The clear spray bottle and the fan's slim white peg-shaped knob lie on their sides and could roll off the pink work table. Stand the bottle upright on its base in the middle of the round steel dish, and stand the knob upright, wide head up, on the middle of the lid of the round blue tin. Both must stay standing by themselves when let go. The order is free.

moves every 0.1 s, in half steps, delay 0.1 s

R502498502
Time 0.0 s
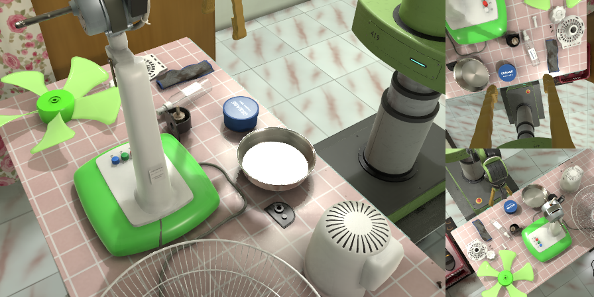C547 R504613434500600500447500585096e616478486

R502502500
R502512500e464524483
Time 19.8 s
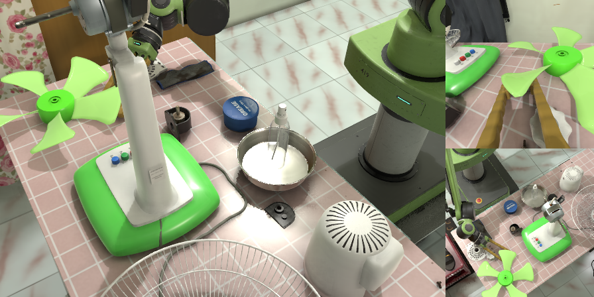C547 R441662429458548423412500548037e562531490

R502498502500500500504
hold
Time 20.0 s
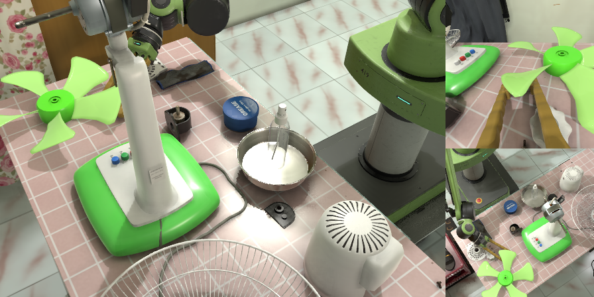C547 R441662429458548423412500548037e562531490

hold
hold
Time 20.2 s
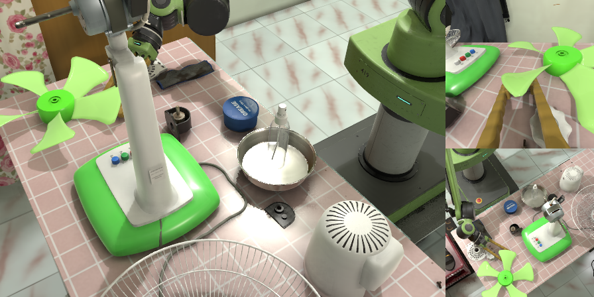C547 R441662429458548423412500548037e562531490

hold
hold
R504496510500498500500
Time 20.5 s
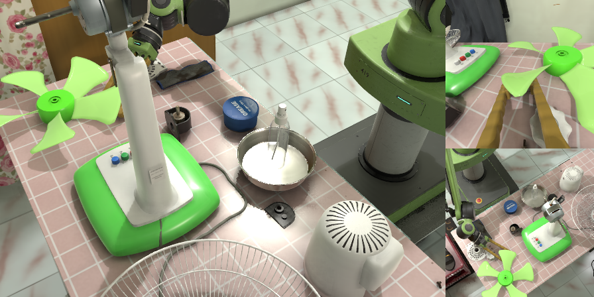C547 R441662429458548423412500548037e562531490

R508496516502494500500
R516494518502492500500
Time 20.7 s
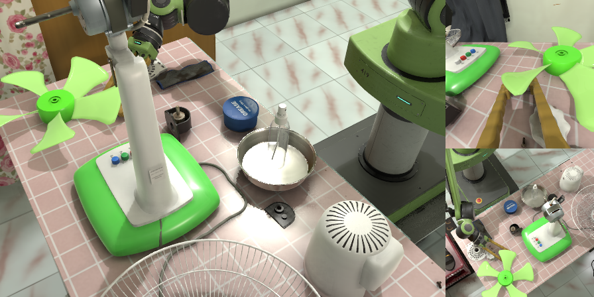C547 R442661431459548423412500547037e562531490

R522496514500490500500
R528494510500490500500
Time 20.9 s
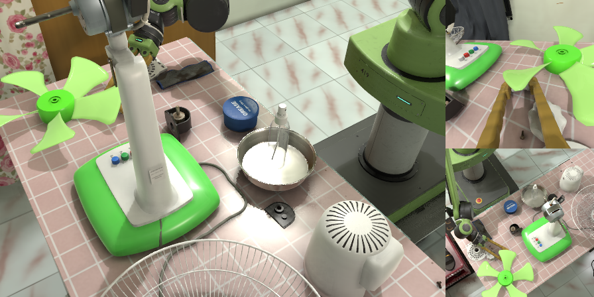C547 R444661432461549422410500544037e562531491

R534496505502490498500
R544494503504492498500
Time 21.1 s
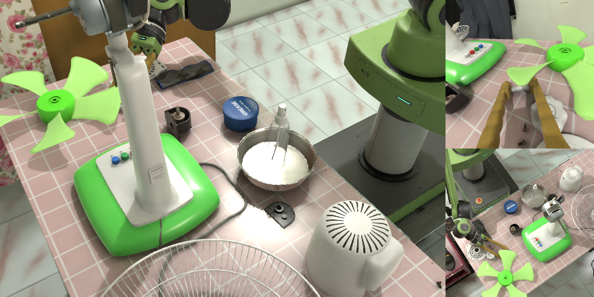C547 R446661433464549420409500541037e563531492

R550496501506490498500
R552494499510490496500
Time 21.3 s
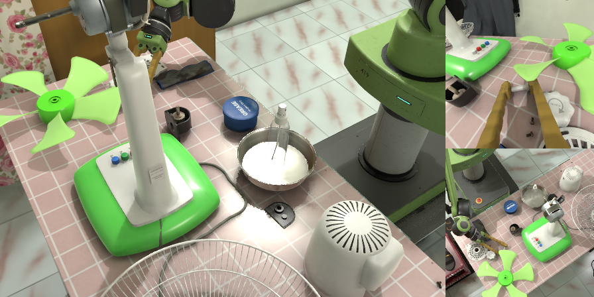C547 R451661433467550420408500538037e565529493

R552496499516490494500
R540496501524492492500
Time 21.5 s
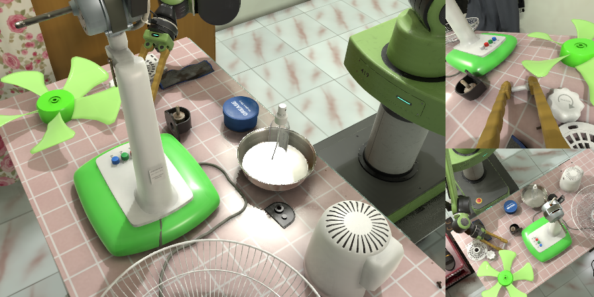C547 R457660433470554421406500535037e568527492

R528498502530494490500
R520498502534494487500
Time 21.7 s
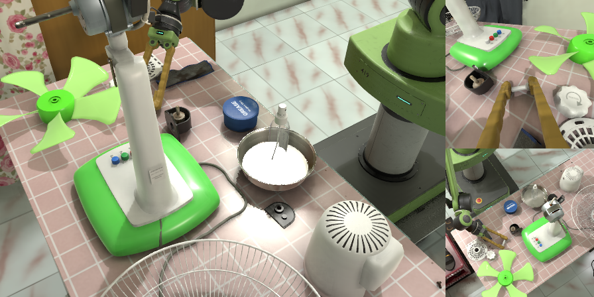C547 R460660433475562426405500532037e572524492

R518498502534494489500
R516496504530496492500
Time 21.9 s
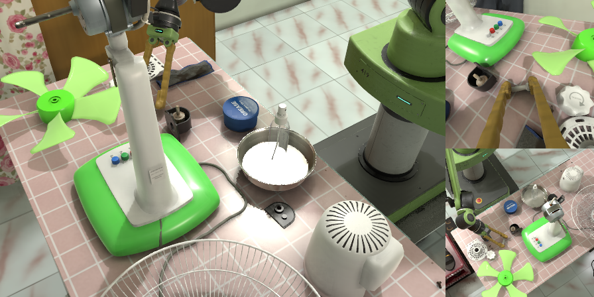C547 R462661433479572434405500530037e576521490

R516496502526498494500
R512498502520498496500
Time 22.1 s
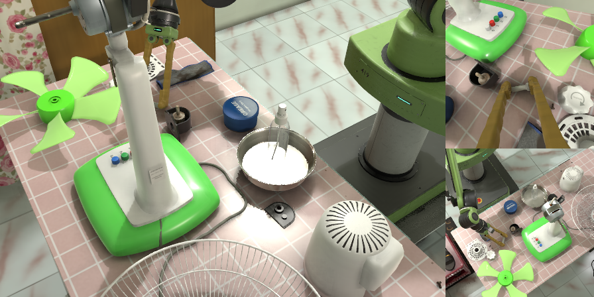C547 R464660433482579441404500529037e580520489

R508500502514498496500
R504504502508500496500
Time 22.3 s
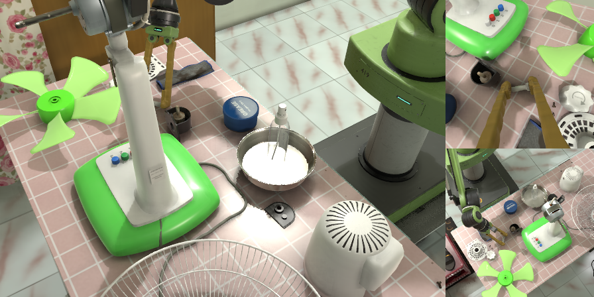C547 R465660433484583447404500528037e582519487

R504504502506500498500
R502506502506500500500
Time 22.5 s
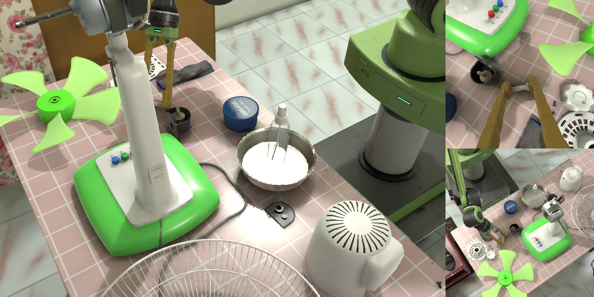C547 R465661433485585449404500528037e582519487

R504504502506500500500
R502502502504500498500
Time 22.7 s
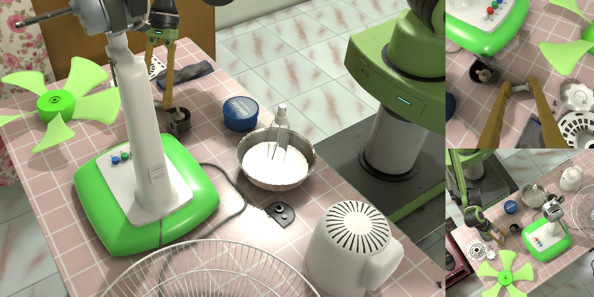C547 R466662433485586451404500528037e582519486

hold
hold
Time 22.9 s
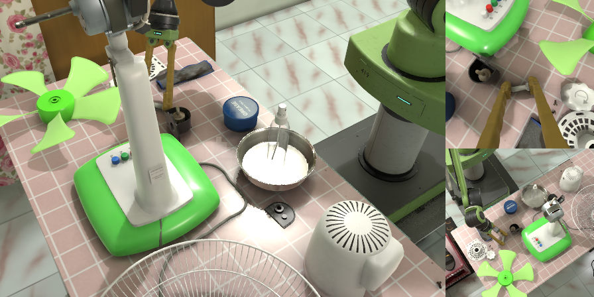C547 R466662433486587452404500528037e582519486

R502498500
R502498500500500500514
R502498500500500500513
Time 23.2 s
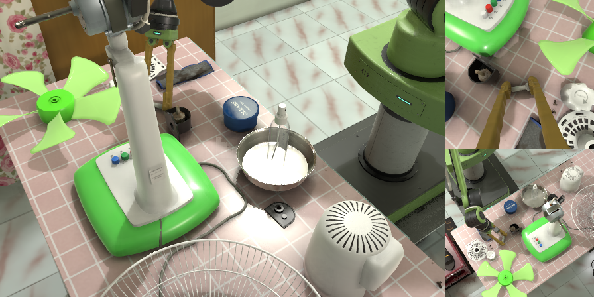C547 R466662433486587452404500528037e582519486

hold
hold
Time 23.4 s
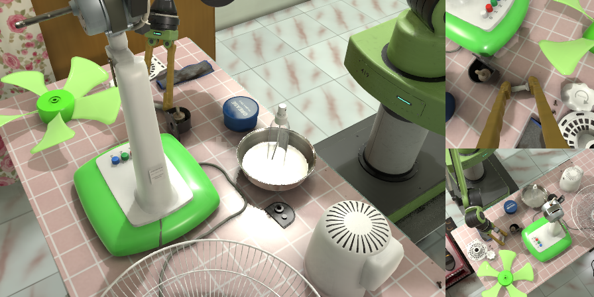C547 R466662433486587452404500528041e582519486

hold
hold
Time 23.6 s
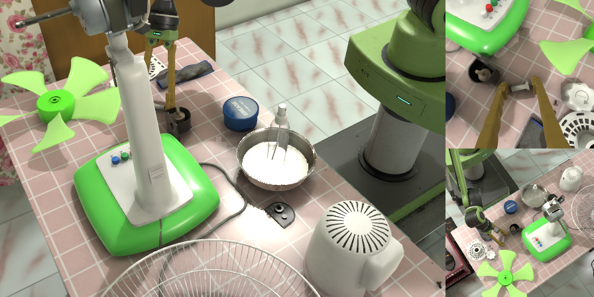C547 R466662433486587452404500528050e582519486

R500496502
R500486502504508500500
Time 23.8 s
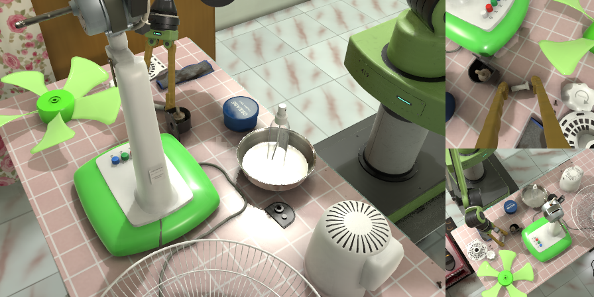C547 R466662433486587452404500528050e582519486

R500476502508518498480
R502468502512526496500
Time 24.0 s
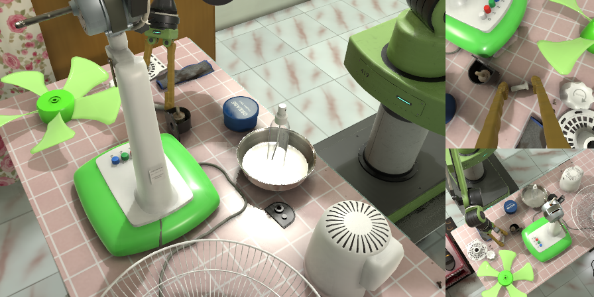C547 R466661433485588454405500532050e583518486

R500470504514532494500
R498478504516536494500
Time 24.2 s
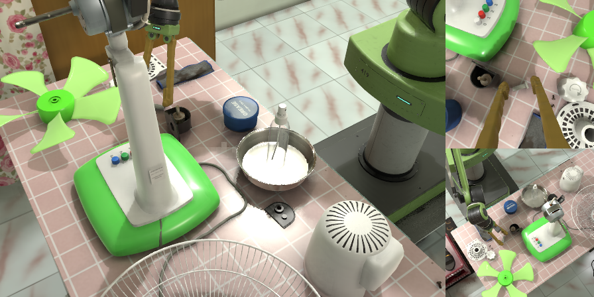C547 R465658434483590460409501541044e586517485

R496488506516536494500
R498492504514536492500
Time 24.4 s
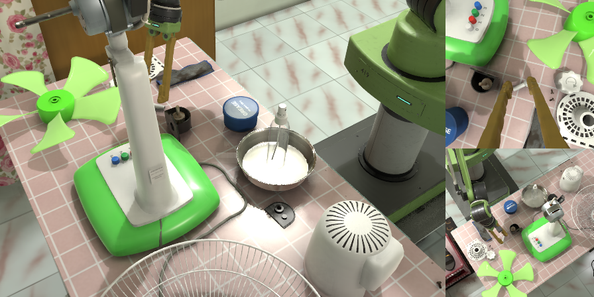C547 R465656434480593468415500553030e589515485

R500494504514536490500
R498494504514534488500
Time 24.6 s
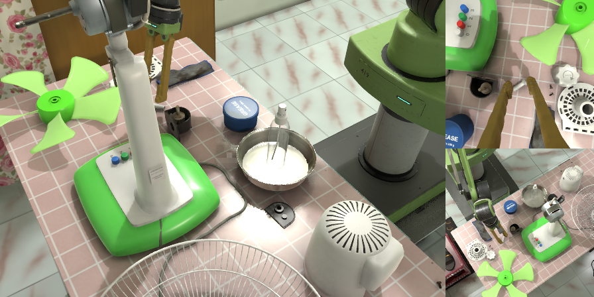C547 R465656434480595475423500564030e591515483

R498494504514534488500
R498494506512536488500
